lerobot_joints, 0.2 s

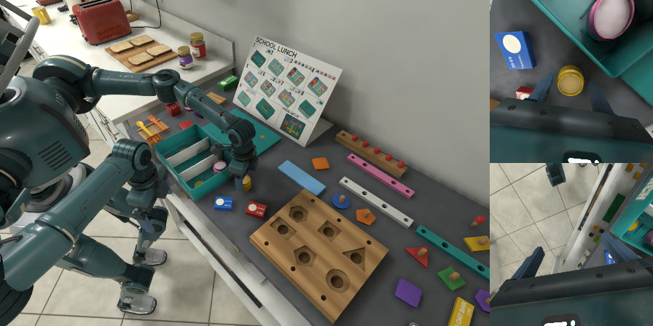R joints 110 42 -103 119 -77 83 -96, 379 -137 129, 0 1 -100, 16 99 0, 110. L joints 88 2 -99 43 95 -83 21, 597 39 33, 0 0 -100, 35 94 0, 65. Torso joints 375. Base. Camera 641 -516 730, -5 67 -74, 100 3 -3
{"right_j1.pos": 109.9, "right_j2.pos": 41.6, "right_j3.pos": -103.3, "right_j4.pos": 118.7, "right_j5.pos": -76.6, "right_j6.pos": 82.9, "right_j7.pos": -96.1, "right_grip.pos": 100, "left_j1.pos": 88.3, "left_j2.pos": 1.9, "left_j3.pos": -98.8, "left_j4.pos": 43.3, "left_j5.pos": 95.2, "left_j6.pos": -83.0, "left_j7.pos": 20.5, "left_grip.pos": 59, "t1.pos": 374.5, "forward.pos": 0.0, "left.pos": 0.0, "turn_left.pos": 0.0}

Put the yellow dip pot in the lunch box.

{"right_j1.pos": 109.9, "right_j2.pos": 41.6, "right_j3.pos": -103.3, "right_j4.pos": 118.7, "right_j5.pos": -76.7, "right_j6.pos": 82.9, "right_j7.pos": -96.1, "right_grip.pos": 100, "left_j1.pos": 87.0, "left_j2.pos": 1.7, "left_j3.pos": -99.0, "left_j4.pos": 42.9, "left_j5.pos": 94.5, "left_j6.pos": -81.8, "left_j7.pos": 20.4, "left_grip.pos": 59, "t1.pos": 374.6, "forward.pos": 0.0, "left.pos": -0.1, "turn_left.pos": 0.0}
